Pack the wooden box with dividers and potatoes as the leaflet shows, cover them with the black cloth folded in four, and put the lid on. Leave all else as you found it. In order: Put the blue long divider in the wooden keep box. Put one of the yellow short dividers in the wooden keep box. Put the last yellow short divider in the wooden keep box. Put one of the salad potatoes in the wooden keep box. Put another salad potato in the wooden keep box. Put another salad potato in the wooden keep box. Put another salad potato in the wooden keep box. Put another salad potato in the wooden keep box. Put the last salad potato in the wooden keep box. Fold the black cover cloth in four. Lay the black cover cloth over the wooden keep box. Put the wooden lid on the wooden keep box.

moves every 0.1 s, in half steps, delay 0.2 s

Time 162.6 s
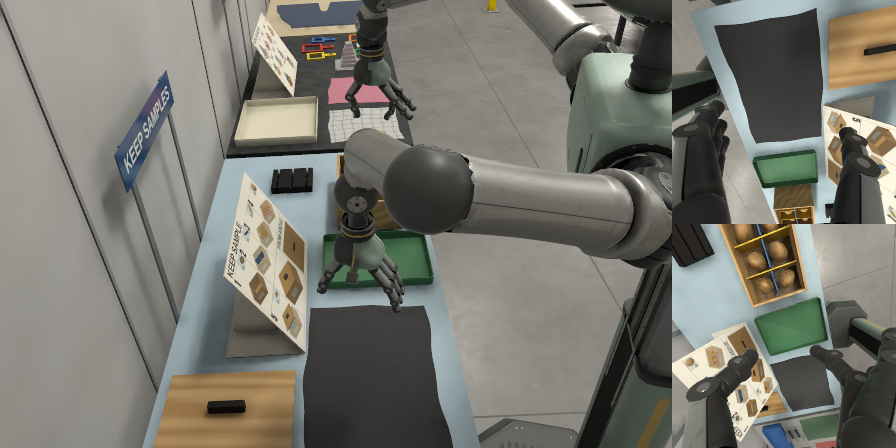C537 R519661580500600501597500477060t500460645i523602629m500538647r477600632e593578585 L507688444500600501403500523126t500576645i523426647m500426647r477426647e527585380

hold
hold
hold
hold
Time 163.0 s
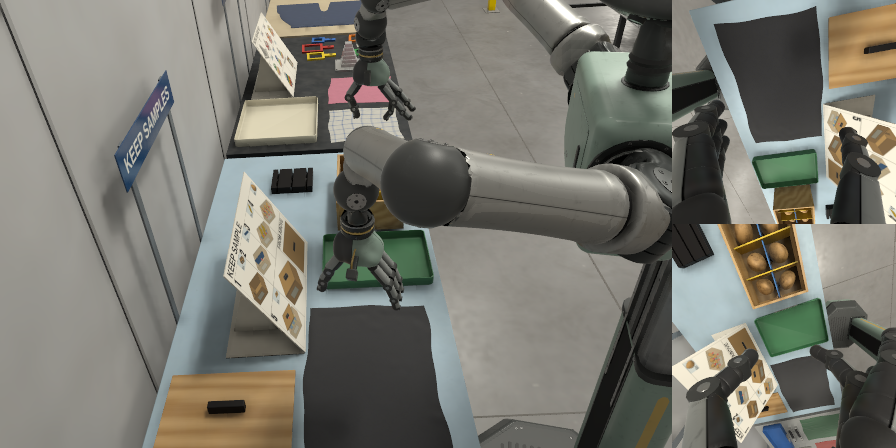C537 R519663583500600500597500477060t500460645i523602629m500538647r477600632e593578586 L507688446500600500403500523126t500576645i523426647m500426647r477426647e527585380

hold
hold
hold
R503502500 L502504499
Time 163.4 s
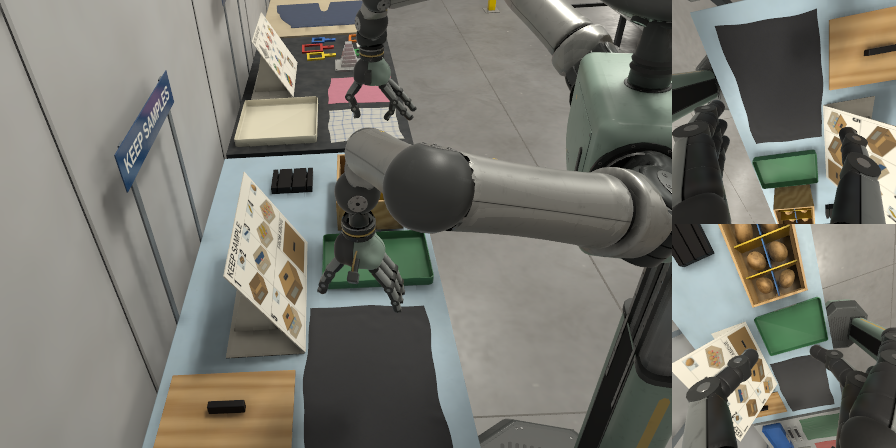C537 R519662581500600500597500477060t500460645i523602629m500538647r477600632e593578585 L507688444500600500403500523126t500576645i523426647m500426647r477426647e528585379

R505510496e495516497 L503512497e500516503
R503522495e495528497 L505524496e500528503
R502534496e493538495 L503534497e500538503
R502542499e492542497 L500542497e497544503
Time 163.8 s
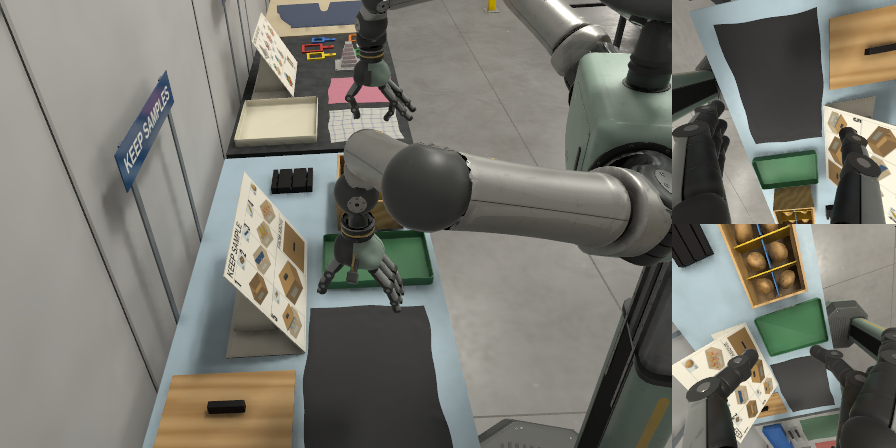C537 R519663582500600500597500477060t500460645i523602629m500538647r477600632e593579586 L507689445500600500403500523126t500576645i523426647m500426647r477426647e527586380

R502552499e492548499 L502550499e495550504
R502548499e492546499 L502548499e495548504
R503538497e495542497 L502540499e498542504
R503536497e495540497 L502538499e500542503
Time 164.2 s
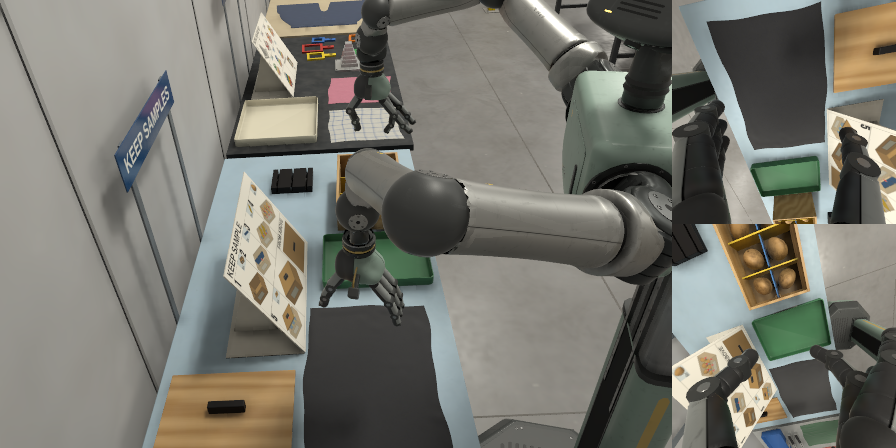C537 R519673582500600500597500477060t500460645i523602629m500538647r477600632e593588586 L507699445500600500403500523126t500576645i523426647m500426647r477426647e527595380

R503538497e495542497 L503540497e498544504
R503540497e493544498 L503542497e498544504
R502538499e492542497 L502538499e500542503
R502538499e493542495 L502538499e500542503
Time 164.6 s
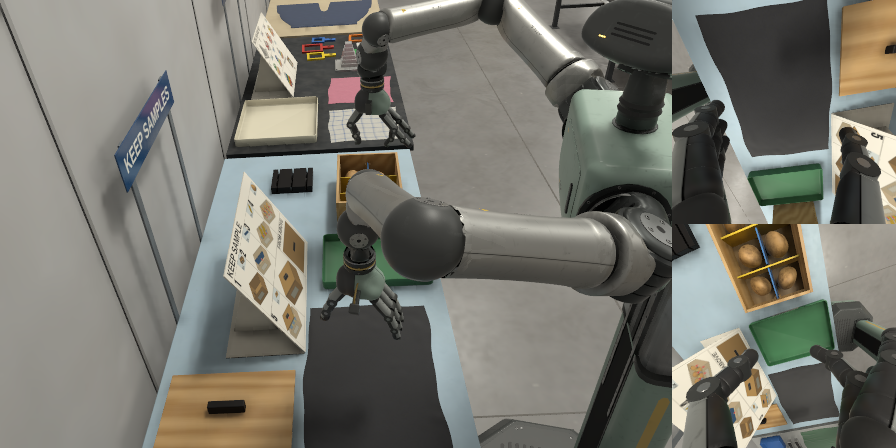C537 R519682582500600500597500477060t500460645i523602629m500538647r477600632e593598586 L507709445500600500403500523126t500576645i523426647m500426647r477426647e527605380

R502540499e495544497 L502540499e500544503
R503540497e495544497 L503540497e500544503
R503542497e493544498 L502542499e497546503
R503540497e493542498 L502540499e497544503
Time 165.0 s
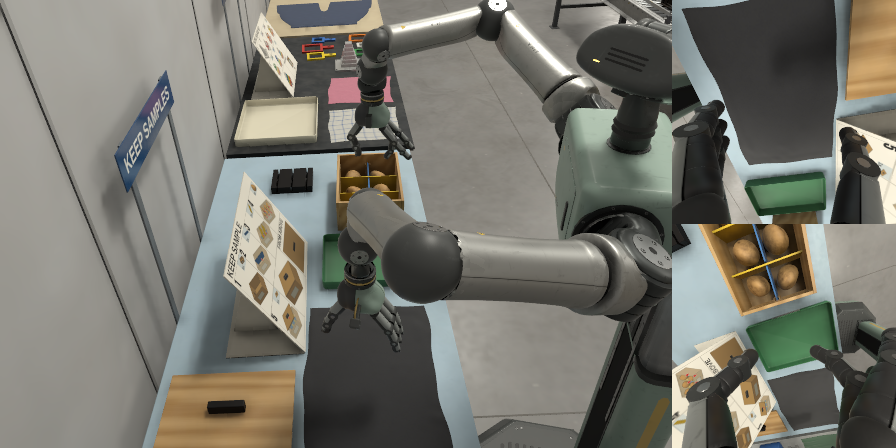C537 R519692582500600500597500477060t500460645i523602629m500538647r477600632e593607586 L507718445500600500403500523126t500576645i523426647m500426647r477426647e527614380

R502536499e495540497 L502538499e500540503
R502538499e493542495 L503540497e500542503
R503540497e493544495 L503542497e498546501
R502540496e495544497 L502540499e498546501
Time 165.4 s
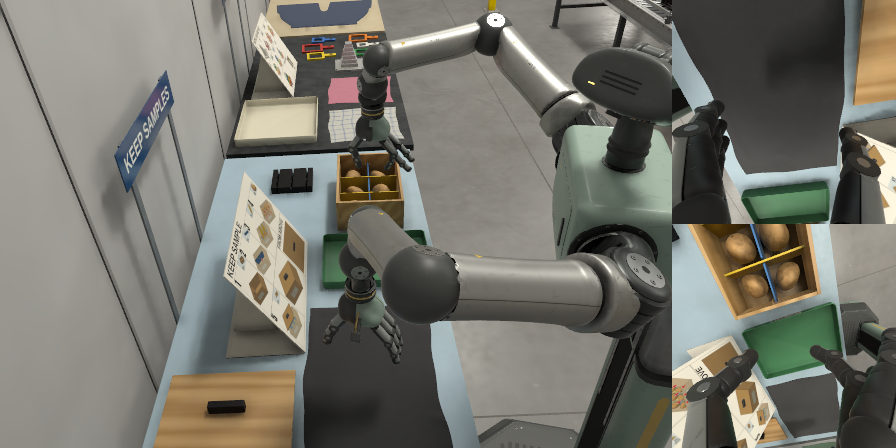C537 R519701582500600500597500477060t500460645i523602629m500538647r477600632e593616586 L507727445500600500403500523126t500576645i523426647m500426647r477426647e527623380

R502538499e495542497 L502536499e500542503
R502528499e495538494 L502528499e501536502
R503516497e495526494 L502518499e501524502
R503506497
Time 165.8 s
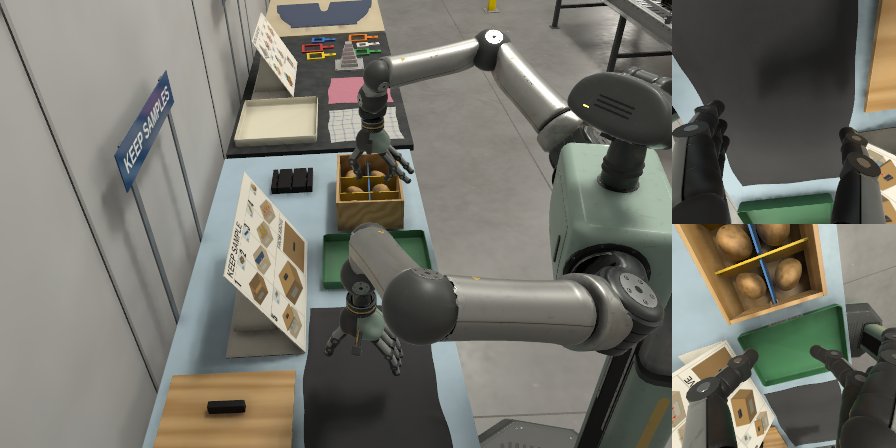C537 R519710582500600500597500477060t500460645i523602629m500538647r477600632e593626586 L507736445500600500403500523126t500576645i523426647m500426647r477426647e527633380

hold
hold
L502502499
hold
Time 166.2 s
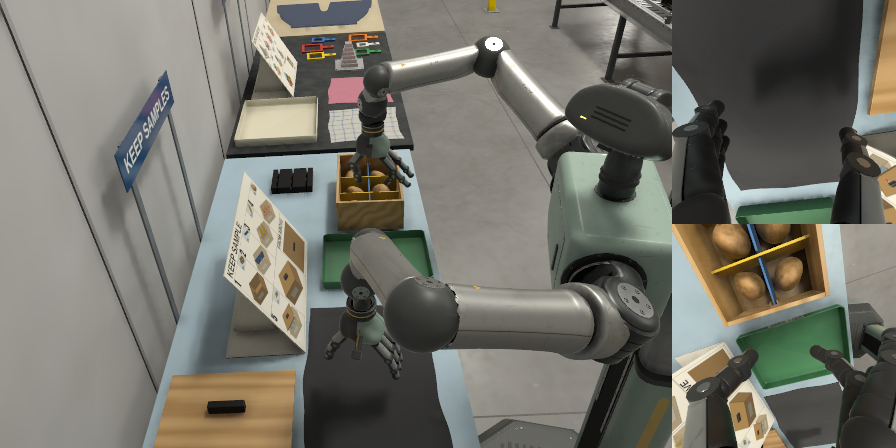C537 R519712582500600500597500477060t500460645i523602629m500538647r477600632e593629585 L507738445500600500403500523126t500576645i523426647m500426647r477426647e528635379

hold
Li500496498r500496498
Li500487494r500487494
Li500481490r500481490
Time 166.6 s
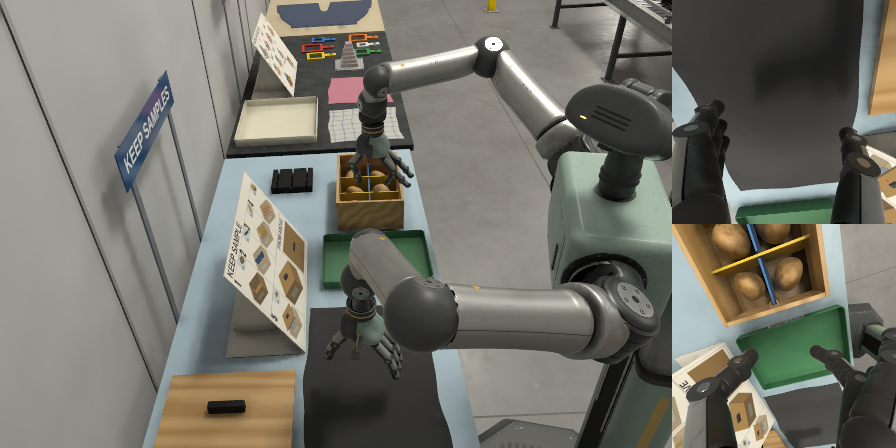C537 R519713582500600500597500477060t500460645i523602629m500538647r477600632e593629585 L507739445500600500403500523126t500576645i523426647m500426647r477426647e528635380

Li500477486r500477486
Li500483488r500483488
Li500490492r500490492
hold
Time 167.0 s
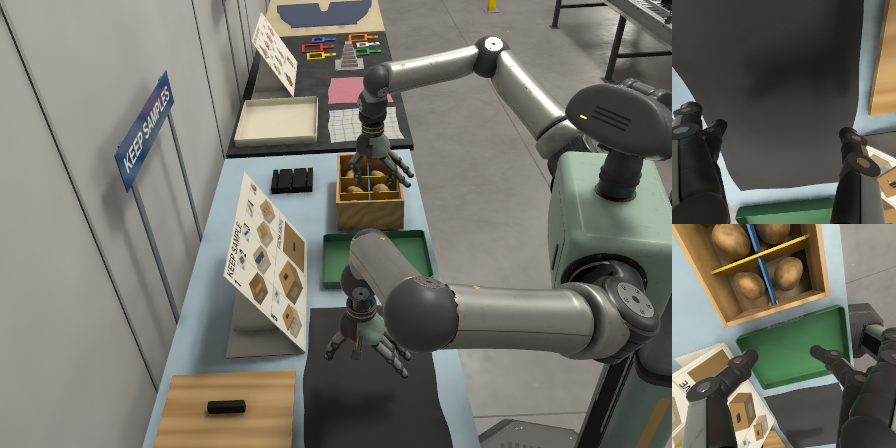C537 R519713582500600500597500477060t500460645i523602629m500538647r477600632e593629585 L507739445500600500403500523126t500576645i523404635m500426647r477404635e528635380

hold
R508504464500510500500t500501500m500498500r500503497 L492496499498514501500t500498500m500502500
R517510428500520500500t500505500m500495500e499494496 L482494500498530501500t500495500m500505500
R521512405500526500500m500495500e497486490 L479494500500534503500t500492500m500508500
R522512397500528500500t500505500m500495500r500503497e489492491 L479492500498534504500t500490500m500509500
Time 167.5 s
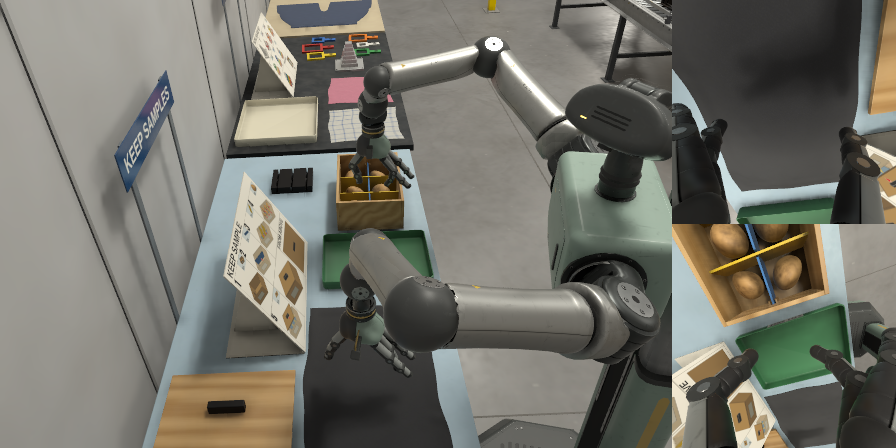C537 R520713579500600500597500474059t500461645i523602629m500538647r477600632e593629586 L506738445500600500404500527126t500575645i523399631m500426647r477399631e527635380

R521512392498530501500m500495499e481500490 L479492500498534504500t500490500m500510500
R522514394498530501500t500512497i500496503m500482495r500501499 L477492504498536504500t500491500m500510500
R524514395499530498500t500501500i500501500m500498500r500504497 L479494503497534503500t500493500m500511500
R522514394499530498500t500500501m500503501r500503498 L479494503497534503500t500494500m500511500
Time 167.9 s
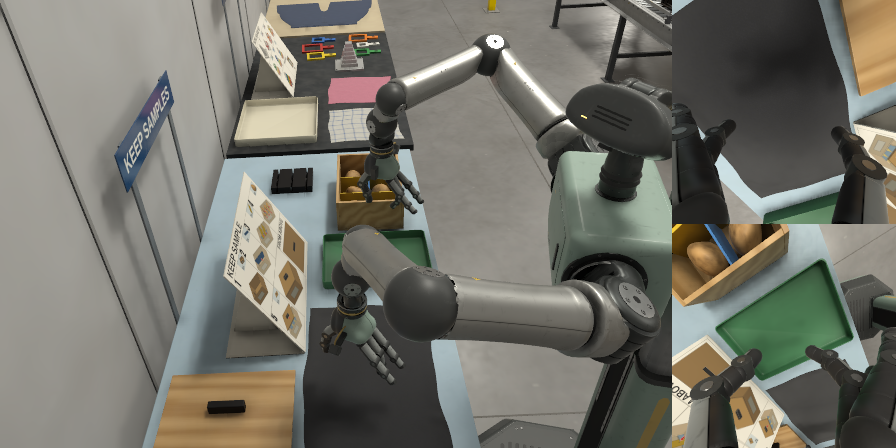C537 R524716557500600501589501454049t500465645i523602629m500532647r477599632e592627584 L501737445498600499414498551109t500565645i523399631m500438647r477399631e528633383

R521514395498530501500t500497501m500508502r500504496 L480494501500534503500t500494499m500511500
R522514394498530501500e457500466 L479492503500534503500t500493499m500511500
R524514395497530500500r500503498e454498458 L479492500498534504500t500493499m500511500
R522514397497530500500r500503498e450500454 L479492500498534504500t500492500m500512500e498502510
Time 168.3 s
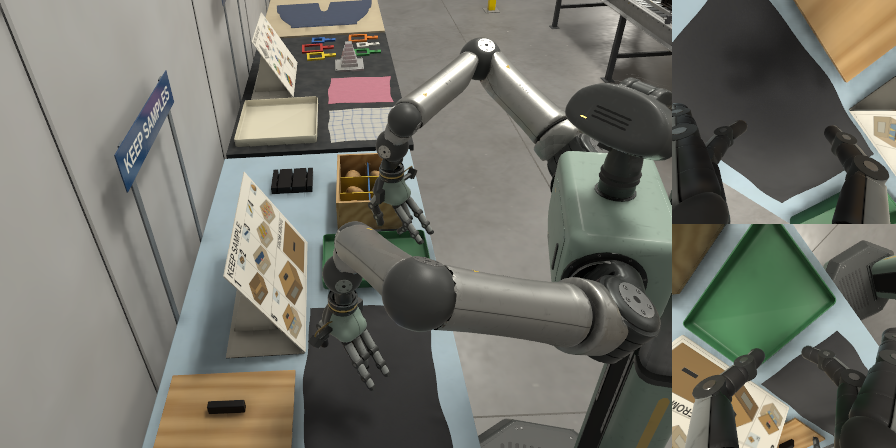C537 R529720534500600501576501435044t500468645i523603629m500529646r477601631e585628579 L496736446496600498431498572088t500557646i523399631m500451647r477399631e528631385

R524516395499530498500r500503497 L479492503498534504500t500491500m500512500e494510505
R522514394499530498500r500501499 L479494503497534503500t500491500m500505500e495508507
R521514395498530501500r500501499 L480494501497534503500t500491500m500505500
R522514397498530501500 L480492504498534504500t500491500
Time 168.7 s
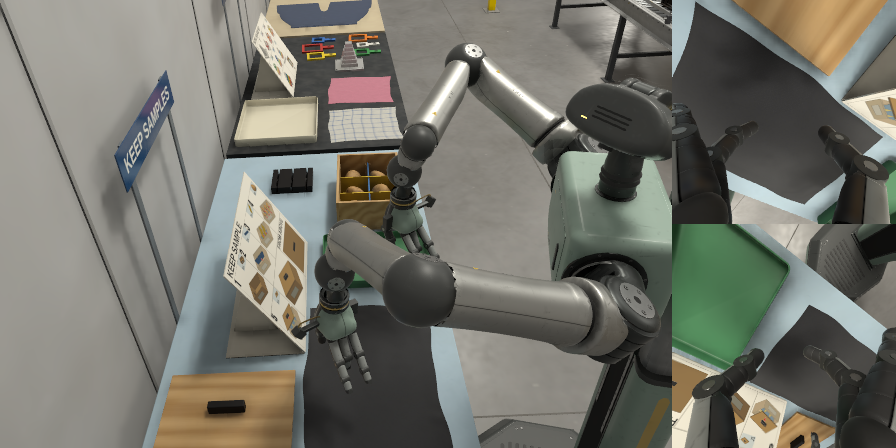C537 R534724508500600501557500418045t500468645i523603629m500531646r477602630e571627565 L490734447493600498455498589064t500547645i523399631m500466647r477399631e527632387

R525514397497530500500 L480490504500534503500t500491500
R523514398497530500500 L480492501498532501500t500498500m500505499e497504508
R522514397500530500500 L479492503498534504500t500487498i500501500m500521494r500501500e494512505
R522514397500528500500 L480492501498532504500t500498500i500498498m500499500r500498498e495510504
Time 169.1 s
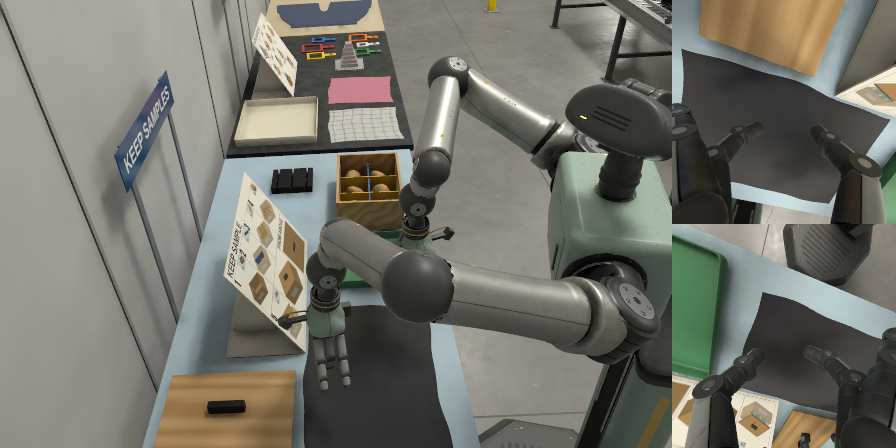C537 R539726488500600500540500408045t500468645i523603629m500531646r477601630e562629553 L486733447491600499477499597053t500539645i523399631m500468647r477399631e527631388

R522514397498528501500 L489496499498518501500t500499500m500496501r500498498
R523514398497530500500e476512407 L498498501t500500501m500489502
R522512410497528500500e490496411 L504498502t500499500r500496496
R519510423498522501500e497492423 Li500496497
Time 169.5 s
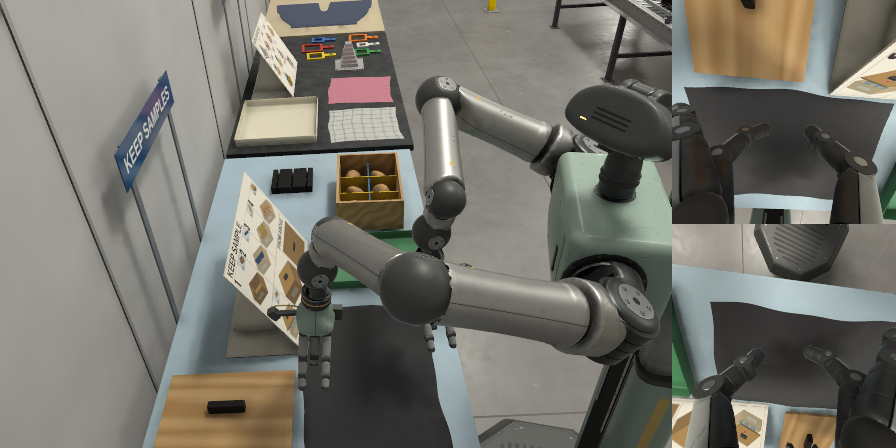C537 R544730462500600501515501401045t500468645i523603629m500531646r477601630e553632528 L481732447490599500498500600044t500534645i523400632m500473646r477401632e527632389

R512506456498512501500e499498456
Li500498498
hold
R501498504
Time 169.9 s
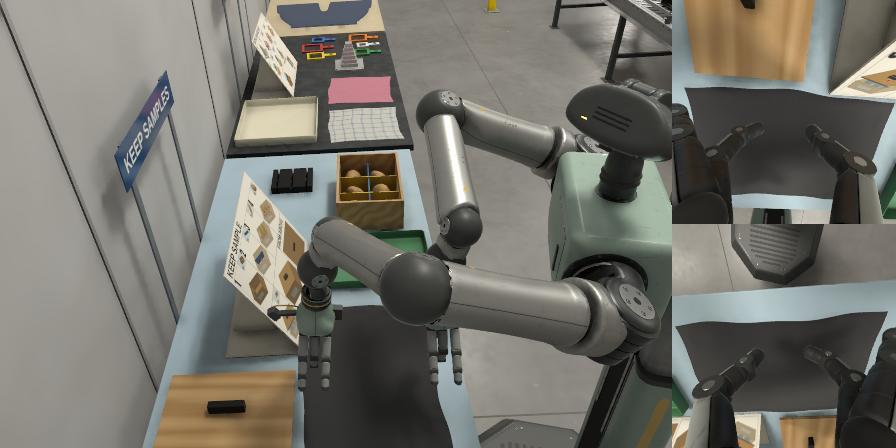C537 R547732448500600501502501400045t500468645i523603629m500531646r477601630e553631517 L481732447490599500498500600046t500533645i523398630m500469646r477401632e527632389

R501498502500500500500
R503498500
hold
hold
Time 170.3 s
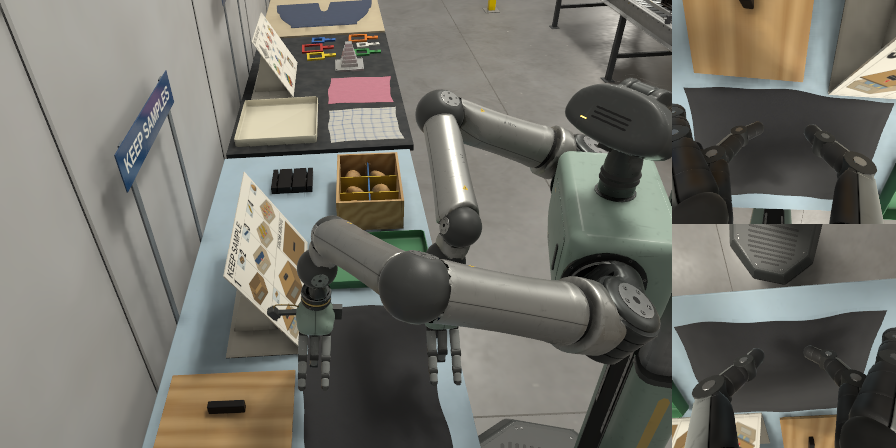C537 R547732449500600500502500400045t500468645i523603629m500531646r477601630e553631517 L481732448490599500498500600046t500533645i523397629m500469646r477401632e527632389

hold
hold
L503498503
R501498502
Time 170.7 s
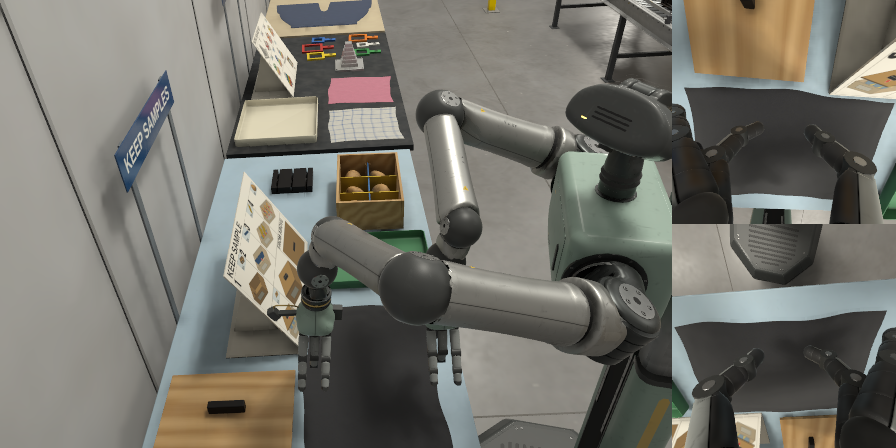C537 R547732449500600500502500400045t500468645i523603629m500531646r477601630e553631517 L481732447490599500498500600046t500533645i523397629m500469646r477401632e527632389

hold
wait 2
R498518504 L498518504500502500500
R497540505 L492538507
R494558505500502500500 L487556509
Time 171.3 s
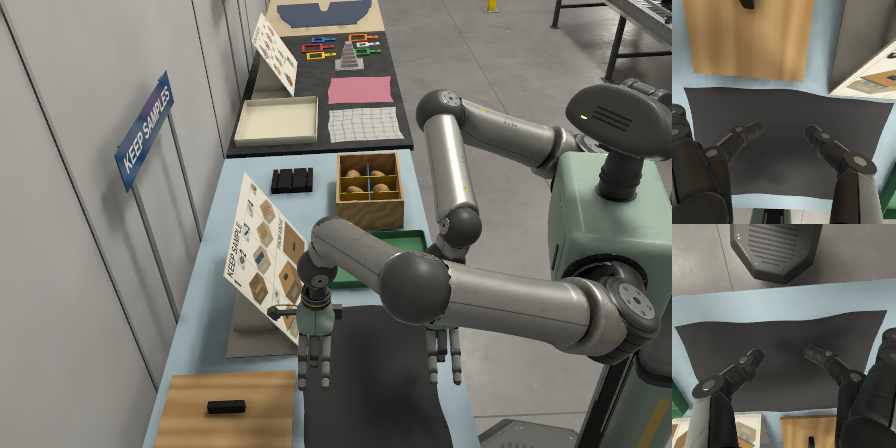C537 R546733449500600500502500400045t500468645i523603629m500531646r477601630e552632517 L481732448490599500498500600046t500533645i523397629m500469646r477401632e526633390

R490566506 L484566509e479552518
R492566507 L488566508e479560513
R497562505 L492562507500502503500e484554512
R501552502 L497552503
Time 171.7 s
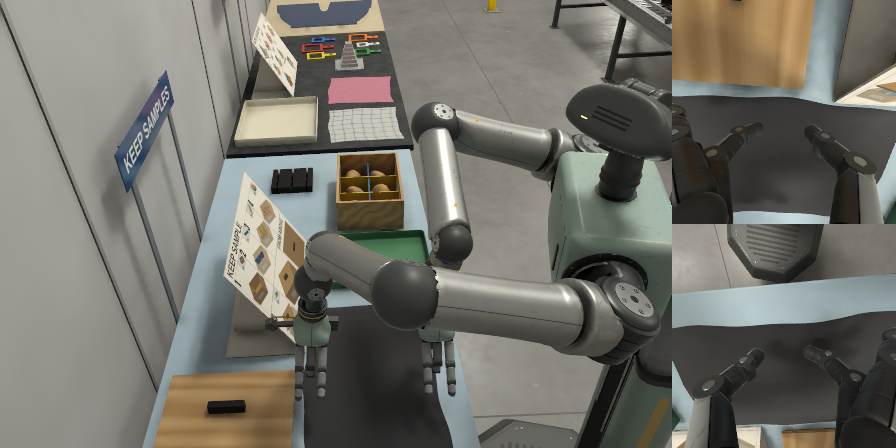C537 R544744450500600500501500400045t500468645i523603629m500531646r477601630e550639516 L478744449490600500499500600046t500533645i523397629m500469646r477401632e523639393

R501542502 L500540503
R501532502 L503530503
R504524502 L503526500
R503514503
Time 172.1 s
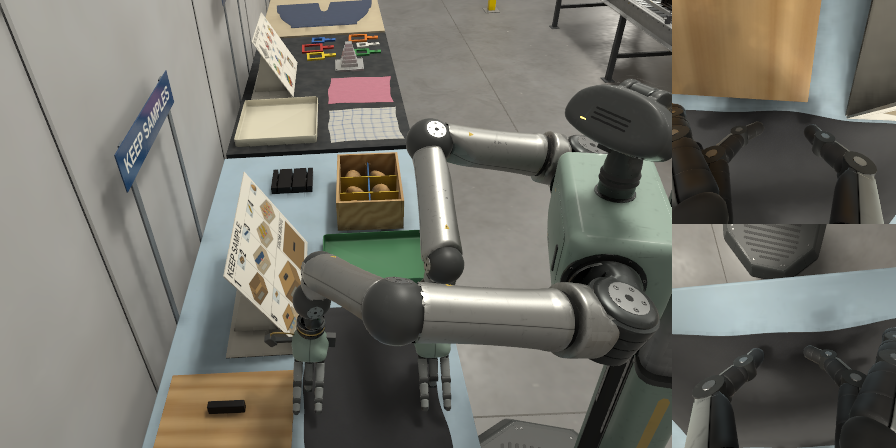C537 R544757450500600500501500400045t500468645i523603629m500531646r477601630e547648514 L477757450489599500500500600046t500533645i523397629m500469646r477401632e520649395

L503506500m500500501
hold
hold
Rt500503500m500497501r500501499 Lt500497500m500502501r500497497
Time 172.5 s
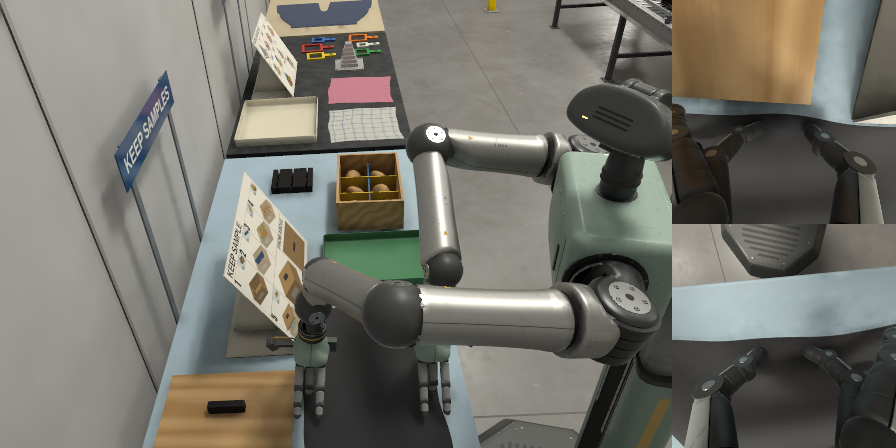C537 R544759450499600500501500400045t500468645i523603629m500531646r477601630e547648514 L477759450489599500500500600046t500533645i523397629m500469646r477401632e520650395

Rt500505500m500496500 Lt500495500m500504501
hold
Rt500505500m500496500 Lt500495500
Rt500505500m500496501 Lt500495500m500504500
R503506500 Lt500495500m500504500
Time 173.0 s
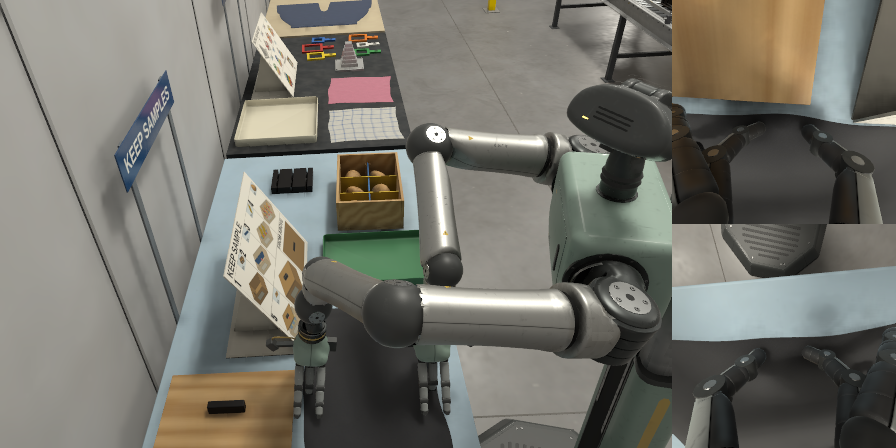C537 R544759450500600500501500400041t500470645i523603629m500528646r477601631e547648514 L477759450489599500500500600040t500530645i523397629m500471646r477401633e520650395

Rt500504500m500496500 Lt500495500
Rt500504500m500496500 Lt500495500m500504501
Rt500504500m500496500
Rt500504500 Lt500496500m500503501
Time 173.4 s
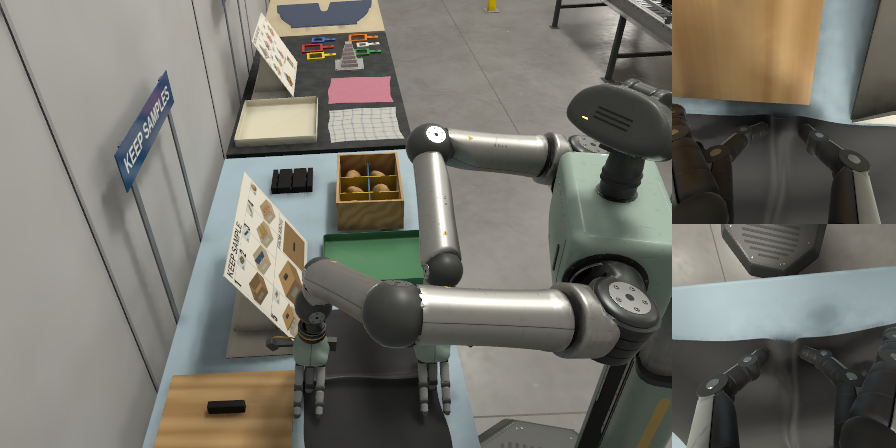C537 R544759450500600500501500400034t500473645i523603629m500525646r477601631e547648513 L477759450489599500500500600032t500525645i523397629m500475646r477401633e520650395

Rt500504501m500496501 Lt500496500m500504500
Rt500504501 Lt500496500
Rt500504501m500496501 Lt500496501m500504501
Rt500505500m500496500 Lt500496501
